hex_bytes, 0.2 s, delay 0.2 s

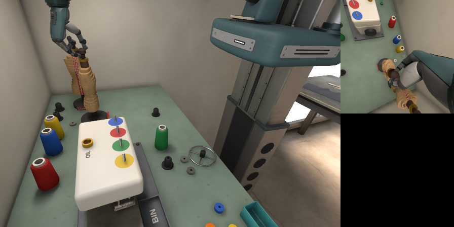R -311 171 645, 34 80 49, -46 60 -65, 11, tips 15 28 124, 15 65 125, 6 44 69. Base. Camera 478, 4 54 84, 100 -7 0

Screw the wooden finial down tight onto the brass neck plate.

7F9806807802A4DB0DFFF8008008008008008008008017EE800800800
